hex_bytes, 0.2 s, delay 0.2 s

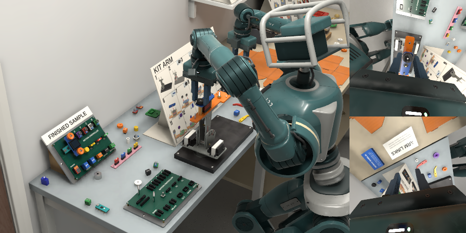R 260 977 1897, 0 100 0, 68 0 -74, 40. L 85 886 1470, 0 100 0, -81 0 58, 32. Base. Camera 1935, 0 54 84, 100 0 0

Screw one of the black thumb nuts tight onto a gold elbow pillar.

800800800800800800A238008008008007FF7F7DBF800800800
